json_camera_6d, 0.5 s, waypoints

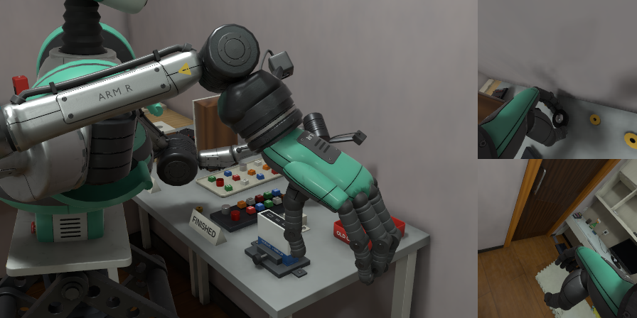R 97 95 548, 4 93 37, 92 12 -39, 60, tips 15 9 124, 21 84 125, 4 84 125, -12 85 122, -27 87 109. L 213 70 1416, 4 92 40, -11 40 -91, 33, tips 15 -23 124, 24 -71 125, 6 -72 125, -10 -40 61, -21 -40 56. Base. Camera 645, -3 -92 -39
{"right": {"position": [0.097, 0.095, 0.548], "rotation": [0.400, -0.359, 0.843, 0.915, 0.116, -0.385], "gripper": 0.060, "thumb": [0.015, 0.009, 0.124], "index": [0.021, 0.084, 0.125], "middle": [0.004, 0.084, 0.125], "ring": [-0.012, 0.085, 0.122], "little": [-0.027, 0.087, 0.109]}, "left": {"position": [0.213, 0.070, 1.416], "rotation": [0.993, 0.007, -0.120, -0.113, 0.397, -0.911], "gripper": 0.033, "thumb": [0.015, -0.023, 0.124], "index": [0.024, -0.071, 0.125], "middle": [0.006, -0.072, 0.125], "ring": [-0.010, -0.040, 0.061], "little": [-0.021, -0.040, 0.056]}, "base": [0.000, 0.000, 0.000]}

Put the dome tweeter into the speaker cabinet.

{"right": {"position": [0.097, 0.095, 0.548], "rotation": [0.401, -0.359, 0.843, 0.915, 0.116, -0.385], "gripper": 0.060, "thumb": [0.015, 0.009, 0.124], "index": [0.021, 0.085, 0.126], "middle": [0.004, 0.085, 0.125], "ring": [-0.012, 0.085, 0.122], "little": [-0.027, 0.087, 0.109]}, "left": {"position": [0.212, 0.048, 1.406], "rotation": [0.993, 0.007, -0.120, -0.113, 0.397, -0.911], "gripper": 0.018, "thumb": [0.016, -0.040, 0.121], "index": [0.023, -0.062, 0.123], "middle": [0.006, -0.064, 0.123], "ring": [-0.010, -0.041, 0.058], "little": [-0.021, -0.041, 0.053]}, "base": [0.000, 0.000, 0.000]}
